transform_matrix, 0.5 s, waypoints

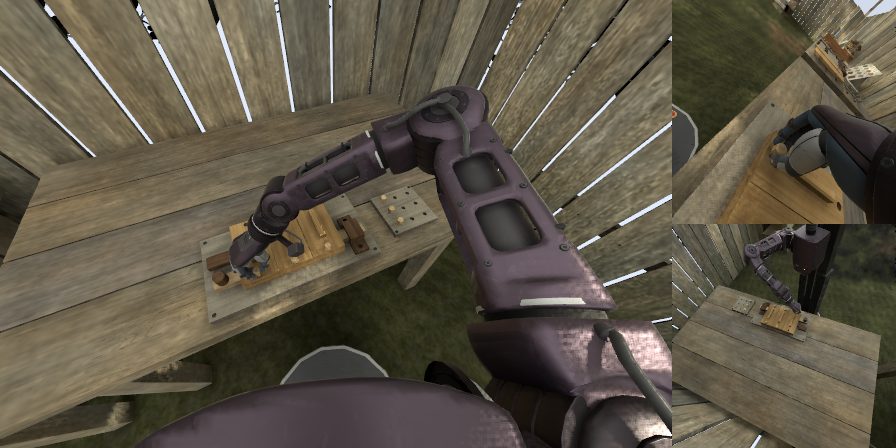R 338 154 73, 0 0 -100, -34 94 0, 10, tips 13 28 104, 20 51 105, 5 50 104, -8 35 50, -18 34 45. Base. Camera 123 -6 535, 58 -4 -82, -7 -100 0
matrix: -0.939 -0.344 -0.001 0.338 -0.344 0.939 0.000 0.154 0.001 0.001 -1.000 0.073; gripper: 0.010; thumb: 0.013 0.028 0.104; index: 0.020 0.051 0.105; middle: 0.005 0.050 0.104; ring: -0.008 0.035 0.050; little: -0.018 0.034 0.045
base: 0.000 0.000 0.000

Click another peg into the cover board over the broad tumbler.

matrix: -0.939 -0.343 -0.002 0.339 -0.343 0.939 -0.001 0.153 0.002 -0.001 -1.000 0.065; gripper: 0.000; thumb: 0.015 0.048 0.096; index: 0.018 0.040 0.102; middle: 0.004 0.041 0.100; ring: -0.009 0.036 0.047; little: -0.018 0.035 0.043
base: 0.000 0.000 0.001
